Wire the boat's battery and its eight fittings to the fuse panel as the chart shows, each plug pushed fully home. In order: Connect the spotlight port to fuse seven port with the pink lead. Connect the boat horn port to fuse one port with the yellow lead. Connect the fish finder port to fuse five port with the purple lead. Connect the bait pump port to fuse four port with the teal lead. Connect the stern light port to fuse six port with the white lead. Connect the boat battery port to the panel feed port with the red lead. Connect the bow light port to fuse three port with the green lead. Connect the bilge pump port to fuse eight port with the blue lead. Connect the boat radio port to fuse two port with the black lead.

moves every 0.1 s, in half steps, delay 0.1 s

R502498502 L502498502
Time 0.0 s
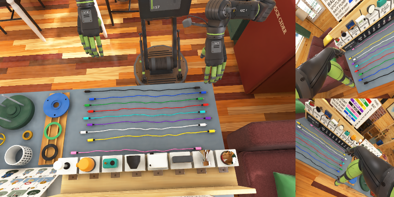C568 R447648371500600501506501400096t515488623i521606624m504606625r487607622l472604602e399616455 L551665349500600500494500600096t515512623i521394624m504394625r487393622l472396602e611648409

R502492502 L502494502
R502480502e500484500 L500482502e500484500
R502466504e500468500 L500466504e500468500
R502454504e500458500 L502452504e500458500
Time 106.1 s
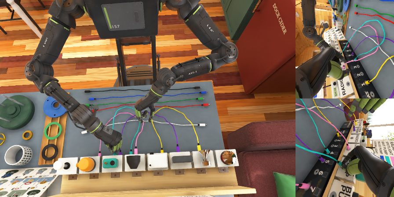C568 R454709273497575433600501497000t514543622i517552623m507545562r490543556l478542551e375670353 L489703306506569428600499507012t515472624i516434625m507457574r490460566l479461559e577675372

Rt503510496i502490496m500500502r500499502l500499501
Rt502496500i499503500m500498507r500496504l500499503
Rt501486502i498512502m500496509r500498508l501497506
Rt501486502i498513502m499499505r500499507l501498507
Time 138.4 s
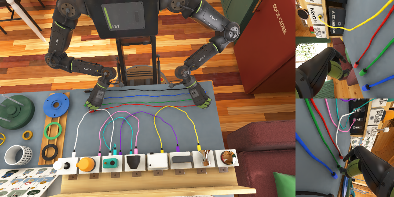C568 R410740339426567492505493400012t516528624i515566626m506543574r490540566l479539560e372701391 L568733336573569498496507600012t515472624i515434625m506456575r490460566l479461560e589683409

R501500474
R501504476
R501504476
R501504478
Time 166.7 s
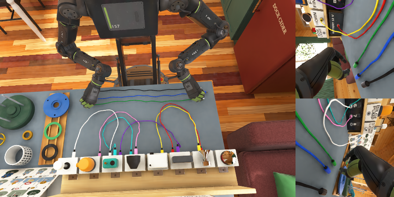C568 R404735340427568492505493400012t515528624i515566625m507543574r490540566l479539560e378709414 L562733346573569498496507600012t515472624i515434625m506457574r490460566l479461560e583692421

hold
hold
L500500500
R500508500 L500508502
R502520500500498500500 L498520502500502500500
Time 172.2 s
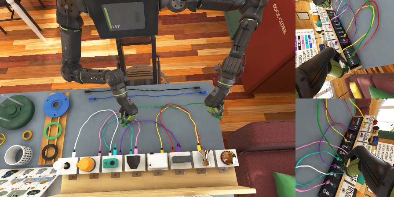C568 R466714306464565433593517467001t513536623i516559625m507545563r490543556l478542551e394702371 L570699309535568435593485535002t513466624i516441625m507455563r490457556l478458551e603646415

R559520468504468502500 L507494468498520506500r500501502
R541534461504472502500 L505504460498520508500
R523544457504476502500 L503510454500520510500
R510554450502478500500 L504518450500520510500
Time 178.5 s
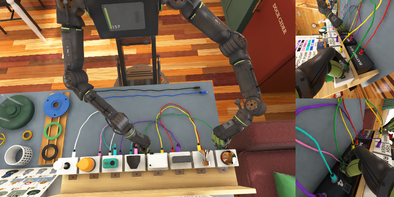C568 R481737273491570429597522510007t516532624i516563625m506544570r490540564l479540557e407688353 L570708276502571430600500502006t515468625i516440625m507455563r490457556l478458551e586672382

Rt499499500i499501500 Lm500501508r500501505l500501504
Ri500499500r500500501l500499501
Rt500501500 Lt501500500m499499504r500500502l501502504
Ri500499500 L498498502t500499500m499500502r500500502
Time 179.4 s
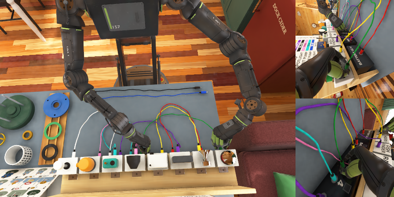C568 R481737273491570429597522510012t515528624i515566625m506543574r490540566l479539560e407689353 L570708276502571430600500503011t515472625i515434625m506457573r490459565l479461559e587672382

R497488516 L497488516500498500500
R497482522498502500500 L499484522500496500500
R495474530498506500500 L501480530500490500500
R493468538498510498500 L499478538498482500500
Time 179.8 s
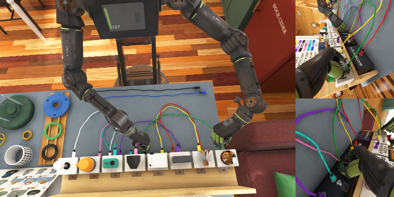C568 R481735276491569429597522509012t515528624i515566625m506543574r490540566l479539560e405689354 L571706279503571430600500504011t515472625i515434625m506457574r490460566l479461559e589671386

R493460544498516498500 L501476544498474500500
R490454548498520498500 L500474548498470500500
R490450550496522498500 L500474550498466500500
R490450552496522498500 L500474550498464502500
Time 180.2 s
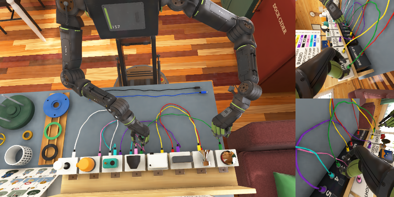C568 R480726285484569429598520498012t515528624i515566625m506543574r490540566l479539560e401693358 L572701288516570431597500522011t515472625i515434625m506457574r490460566l479461559e596665399

R488452552496522498500 L500474550498464502500
R486456550496522498500 L498476550498464502500
R484460548496522498500 L496480548498464502500
R480468547498522498500 L497484546498464500500
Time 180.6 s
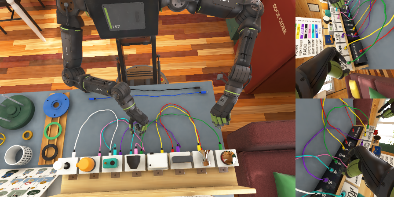C568 R477716296474567430597518481012t515528624i515566625m506543574r490540566l479539560e400697362 L573696299534569436588501548011t515472625i515434625m506457574r490460566l479461559e602652410

R473476545498522498500 L495490544498464500500
R469484543496522498500 L493492542496464500500
R465490541496524498500 L493494540496464500500
R465492541496524498500 L493496540498462502500
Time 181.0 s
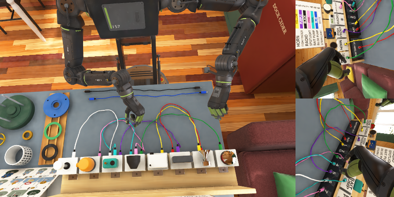C568 R471711306464566434592515465012t515528624i515566625m506543574r490540566l479539560e400700366 L572695309549568446572502569011t515472625i515434625m506457574r490460566l479461559e603646415

R465492541496522498500 L495496538498462502500
R465492541496522498500 L493496536496464500500
R465492541498522498500 L493498534498464498500
R463492541498522498500 L493498532498464500500
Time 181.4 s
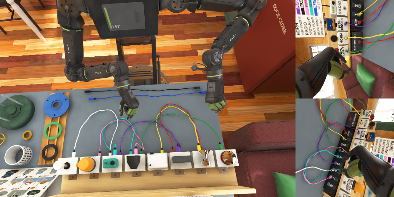C568 R463709315455565439585512449012t515528624i515566625m506543574r490540566l479539560e399704372 L571694318561568460551505586011t515472625i515434625m506457574r490460566l479461559e603649415

R461494541496524498500 L493500528498466500500e485556477
R457496543496526498500 L493506524500468500500e481558473
R449502542496528498500 L493514524500470500500e481556477
R441508540496530496500 L493524526500474500500
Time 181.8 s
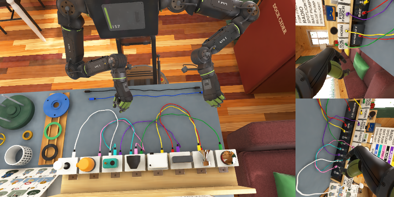C568 R454708324446565446575508434012t515528624i515566625m506543574r490540566l479539560e397707378 L571695324569568476527506596011t515472625i515434625m506457574r490460566l479461559e600661411

R435514540494532496500 L493534530500480500500
R429518540494534496500e482520567 L493540532500486500500
R429522538496536496500e495528596 L493544536500488498500
R427524536496536496500e504526610 L493544538500486498500
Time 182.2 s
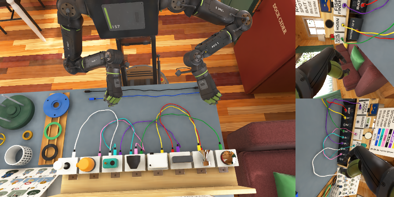C568 R440711333437565458557503418012t515528624i515566625m506543574r490540566l479539560e392711389 L570702330572569487511507599011t515472625i515434625m506457574r490460566l479461559e597670410

R427524534494536498500e505518606 L493544540500486500500
R429526532494534498500e495508586 L493544544500488500500
R435530530494532498500 L492544548500490500500
R441536528494530498500e488494562 L492546550500490500500
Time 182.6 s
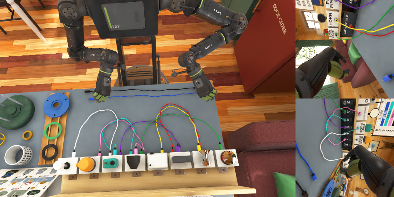C568 R424716341430566474534499406012t515528624i515566625m506543574r490540566l479539560e391714411 L569713340573568494501507600011t515472625i515434625m506457574r490460566l479461559e595675413

R449544528496528498500e498494568 L492552550
R461552525496524496500e498494556 L494554548500496500500
R471552519498518498500 L497552540
R480548513498514500500 L497548530
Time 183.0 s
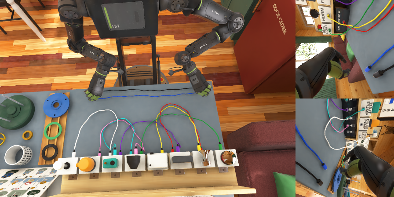C568 R413726347427567487513494401012t515528624i515566625m506543574r490540566l479539560e389713425 L567724351573569498496507600011t515472625i515434625m506457574r490460566l479461559e593678419

R486536508498510500500 L497534518
R490524504500506498500 L498522510
R494512502 L498510504
R498504500 L498502500
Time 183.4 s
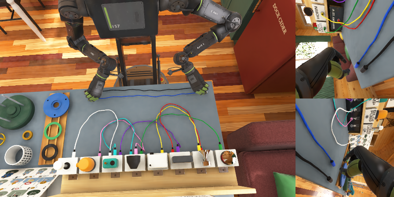C568 R410734350427567492505493400012t515528624i515566625m506543574r490540566l479539560e389712429 L567733355573569498496507600011t515472625i515434625m506457574r490460566l479461559e592679422

hold
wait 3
L498500498
R500500496 L500500496
hold
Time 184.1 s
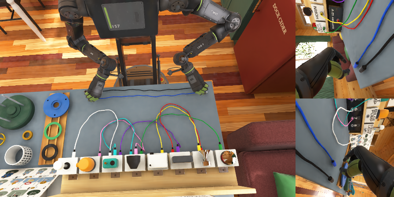C568 R409735350427568492505494400012t515528624i515566625m506543574r490540566l479539560e388712429 L567733355573569498496507600011t515472625i515434625m506457574r490460566l479461559e592680422

hold
hold
R498510500 L498508500
R500520500500502500500 L498520502500502500500
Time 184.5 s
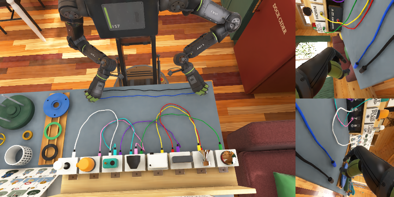C568 R410735349427568492505494400012t515528624i515566625m506543574r490540566l479539560e389712428 L567733355573569498496507600011t515472625i515434625m506457574r490460566l479461559e592680422

R502530500 L498530502500504500500
R502536500 L498536502
R500532500 L498530502
R498524500 L498522500
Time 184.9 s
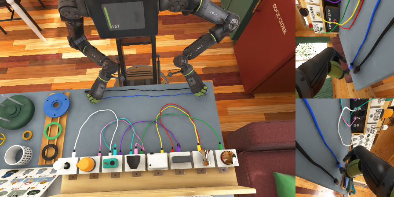C568 R410741349427567493504494400012t515528624i515566625m506543574r490540566l479539560e390712429 L567740355573569497497507600011t515472625i515434625m506457574r490460566l479461559e591682423

R498514500 L498514500
R498510500 L498508500
R498508500t504499501 Lt502501500
Rt505499501
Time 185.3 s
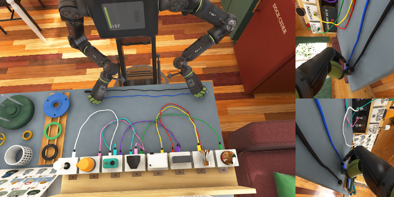C568 R410744349426567492504493400011t511529624i515566625m506543574r490540566l479539560e390712429 L567743355573569497497507600011t513471624i515434625m506457574r490460566l479461559e590683423

Rt506499501 Lt504502500
Rt507498501
Rt508498501 Lt505502500
R496506500 Lt505502501
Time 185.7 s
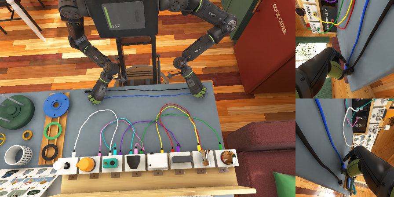C568 R410744349426567492504493400011t511529624i515566625m506543574r490540566l479539560e390712429 L567743355573569497497507600011t513471624i515434625m506457574r490460566l479461559e590683423

R496504500t507504501i501494500 L498500500t504496501i500504500
Rt504505500 Lt502492501
Rt504506500 L500500500t502495500i500504500
Rt504507500i501493500 Lt502494500i500505500
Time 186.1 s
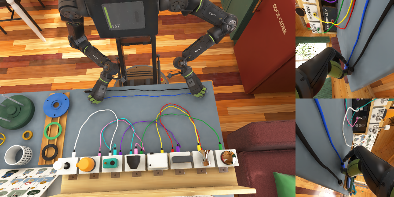C568 R410744349426567493504494400009t512530625i515563626m506543574r490540566l479539560e390712429 L567743355573569497497507600007t513469625i515437625m506457574r490460566l479461559e590683423

Rt504506499i501494499 Lm500499500
Rt504511497i502488496m500500497r500500497l500501498 Lt502498500i500503500
Rt504514496i503485495l501500497 L498500498t503495498i501504498
Ri503485495m500500497r500500497l501501497 Lt503490497i502509497m500500497r500500497l500500498
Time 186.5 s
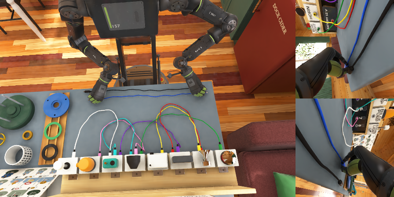C568 R410744349426567492504493400002t513535624i515561626m506543573r490540565l479539559e390712429 L567743355573569497497507600003t513466625i515440626m506456574r490460566l479461559e590683423

Rt503513496i502485495m500500497r500500497l501501497 Lt503486495i502512495
Ri502485495m500500497r500500497 Lt503487496m500500497r500500497l501500497
Rm500500497r500500497l500500498 Lm500500497r500500497
Rm500500497r500500497l500500498 Lt503492498i501508498m500500497l501499498
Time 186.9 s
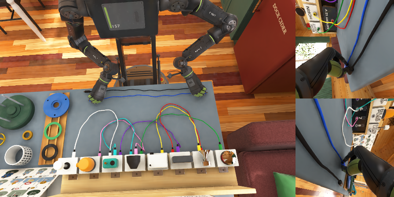C568 R410744349426567492504493400000t513537624i515560626m506544569r490540561l479540555e390712429 L567743355573569497497507600001t513464624i516441625m506456571r490460563l479461557e590683423

R498502502 L498494498t503493498i501506498m500500497r500500497l500500498
R498496502m500500497r500501497l500501498 L498488498t503495499i501504499m500500497r500500497l500500498
R500486500502498500500 L496480496500502498500m500500497r499499498l500499498
R500474494500494500500t502510497i502487496m500500497l500501498 L494472492500504498500t501495499
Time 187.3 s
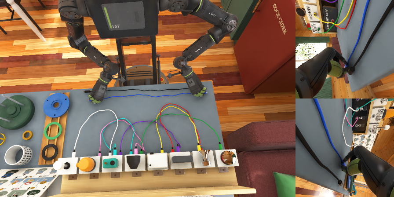C568 R410744349427567492504493400000t513536624i516560626m506544566r491540558l479540553e390712430 L567742355572569497498507600002t514465624i516440625m507456567r491460560l479461554e590683423

R502466486500488500500t502507498i502491497m500501498r499501499e482496485 L490466486500508500500i500505499r499498499
R505462478502482500500t501506499i501492498m500501499r499502500l500501500 L487464478500512500500
R505464468502474502500m500500501r499501501l500500501 L481464467500516500500
R503466462502470502500i501493498m500500502 L475464459502520500500
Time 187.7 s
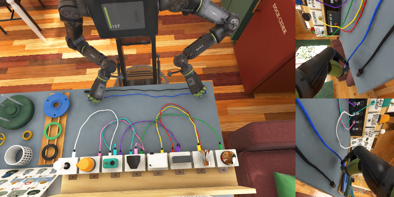C568 R411737346427567487513494401002t513535624i516559626m507545563r490542556l478541551e387712427 L565736352573568493504507600002t514465624i516440625m507456565r490458558l479459553e591681422

R503468460502468500500r500500501l501499501 L465462457502524498500
R503472460502468500500t501508498i501492498 L453460456500526498500e499502472
R501478460500472500500t502509497i501491497 L441460458500530500500e495506470
R499482460500472500500t502511497i502490497m500500499r500501499l500500499 L429460458500534500500e489514468
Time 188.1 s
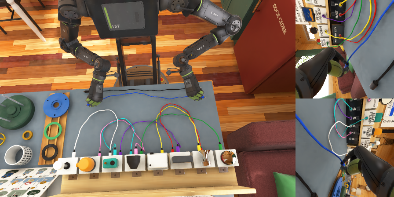C568 R413730337432567471536496407002t513535625i516559626m507545565r490542558l479541553e379709421 L558728342571568481521506598002t514465625i516440625m507456565r490458558l479459553e592680417

R499484462502474502500t502509497i502491497l500501499 L423460459500534498500t500494498i501506498e483520465
R497484462502474502500t501508498i501492498r500500499 L421458459500534498500e479520459
R495484460502474500500t501507498i500493498l500500501 L421460459502536498500
R495484462502472500500m500500501r500499501 L421462459502536500500
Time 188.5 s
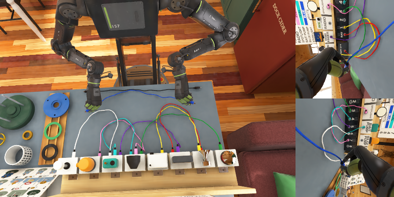C568 R413727328438566458554498416002t513535625i516559626m507545564r490543557l478542552e371704414 L542719332565567463545505589002t514465624i516440625m507456565r490458558l479459553e588684409

R497482462500472500500 L421458457502536500500t501492498i501507498
R497482462500474500500t502509497i502491497 L421458459502536500500t501491497i501508497m500499499r500499499l500499499
R497484462502474500500t502510497i502489497m500500499r500501499l501500499 L423462461502534500500t501490497i501509497m500499498
R497484464502474500500t501509497i501491497 L421464463502534500500t501489496i502511496r500499498l500499498
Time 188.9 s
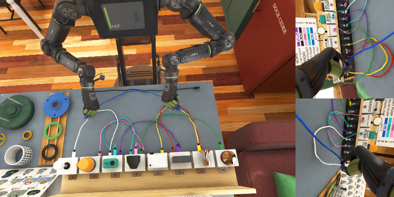C568 R413724319447567447570499429002t513535625i516559626m507544565r490542558l478541553e362697407 L524710322553567448568503574002t513465624i516441625m507456565r490458558l479459553e583687397

R497482468502476500500t501510497i501490497 L417468467500534500500t502488496i502512496
R497482472502478500500t502511496i502488496m500500499r500500499l500501499 L415472471500532500500m500500499
R499486476500482500500t502510497i502490497 L411478477502530500500e458500439
R501486480500484500500t501507498i501493498 L407482483502530500500
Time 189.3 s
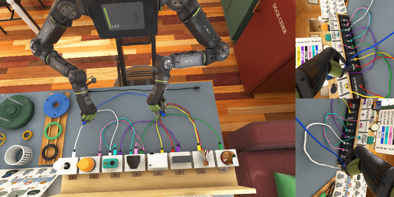C568 R413720311457567440582501443001t513535624i516559626m507545564r490543557l479541552e355689400 L505703314539567437584502554001t513464624i516441625m507455563r490457556l478458551e574689384

R501486482500486500500m500500501r500500501l500499501 L404486487502530500500
R501486484500486500500 L404488487502528500500
R503488484502486500500m500500502l501499502 L404488487500528500500
R501488482502486502500 L404488487500528502500
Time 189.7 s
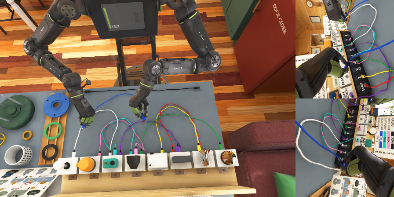C568 R413718306464567436588501452002t513535624i516559626m507545564r490542557l478541552e352684397 L483700309525568431594500535001t513464624i516441625m507455563r490457556l478458551e562689371

R503486482500486502500 L406486487502528502500
R503490482500484500500 L410488487502528500500
R501500478500482500500 L424488490500524500500
R501512470502478500500 L440490492500518500500
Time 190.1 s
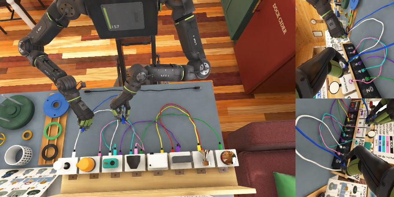C568 R413716301471568433593502462002t513535624i516559626m507545566r490542558l479541553e350679393 L461698306511569428599500514001t513464624i516441625m507455563r490457556l478458551e549687361

R501528462502474500500 L460492495500512502500
R501540458502470500500r500499501 L480496497500508502500t502492498i501508498
R503544458502470502500t502509497i501491497 L494496500t502495499i501504499
R501544460500474502500t503510497i502489496m500500499r500500499l500501499 Li501505499m500500501r500500501l500501501
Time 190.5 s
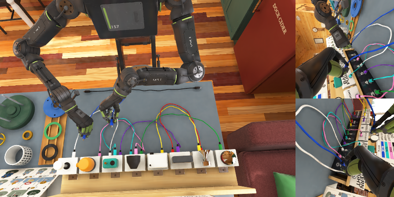C568 R414723293484569430598503481002t513535624i516559626m507545566r490542558l479541553e350674386 L451697304503569428600500504002t513464624i516441625m507455563r490457556l478458551e543685357

R499542460500476500500t503512496i502487495m500500498e521500459 L502498502m500501502r500501502l501501502
R499540456500478500500t503514496i502486495r500501498l500501498e531520463
R503532458500482500500t502512497i501488496m500500498
R505520468500488500500t502508498i501492498
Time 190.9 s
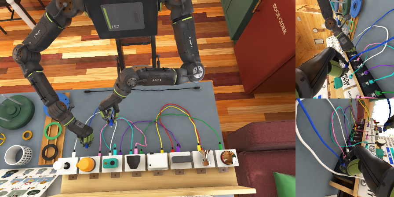C568 R413733283496569428600504499002t514535624i516558626m507545564r490542557l478542552e354674377 L451697304503569428600500504002t514465624i516440626m507456565r490458558l479459553e543685357

R505510478500494500500t502507498i501493498m499500500
R502504488m500500502r499500501l500499501
R502500494
R502498498m500500502r500499502l500499502
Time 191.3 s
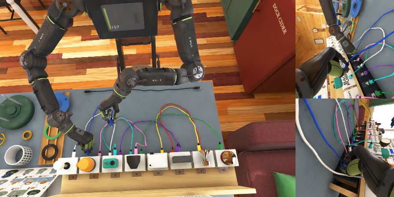C568 R414737277501570428600504504002t514535625i516559626m506545564r490543557l478542551e359678373 L451697304503569428600500504002t514465624i516440626m507456565r490458558l479459553e543685357

hold
hold
hold
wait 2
R504496504 L504498504
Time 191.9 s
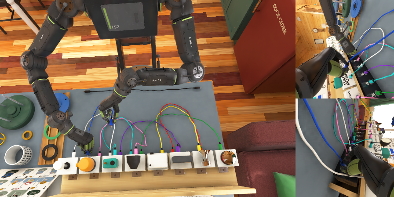C568 R414737276500570428600504504002t514535625i516559626m506545566r490542559l478541553e360678372 L451697304503569428600500504002t514465624i516440626m507456565r490458558l479459553e543685357

R504496506 L506498506
R504496504
hold
hold
R504498496500498502500
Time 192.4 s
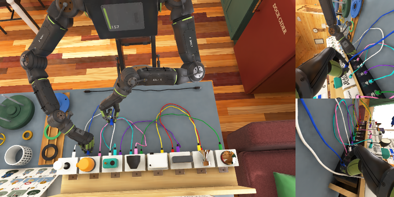C568 R414737277500570428600504504002t514535625i516559626m506545566r490542559l478541553e360678373 L451697304503569428600500504002t514465624i516440626m507456565r490458558l479459553e543685357

R506498490t502512497i502489496l501500500
R508498490t502515496i503486495m500500499r500501499l501501499
R506498490m500500498r500501498
R506500492i502486495l500501498 L502496502
